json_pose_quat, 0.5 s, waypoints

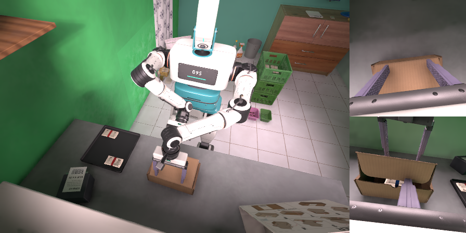R 487 -19 87, 91 1 -41, 1 -100 0, 0. L 606 12 105, 14 1 -99, 3 -100 -1, 110. Base. Camera 906 124 878, -63 -20 -75, -32 95 2
{"right": {"position": [0.487, -0.019, 0.087], "rotation": [0.003, -0.841, -0.004, -0.541], "gripper": 0.000}, "left": {"position": [0.606, 0.012, 0.105], "rotation": [0.006, -0.997, -0.014, -0.069], "gripper": 0.110}, "base": [0.000, 0.000, 0.000]}

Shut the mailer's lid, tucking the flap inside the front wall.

{"right": {"position": [0.489, -0.019, 0.084], "rotation": [0.002, -0.844, -0.005, -0.536]}, "left": {"position": [0.567, 0.018, 0.146], "rotation": [-0.001, -0.998, -0.009, -0.068]}}
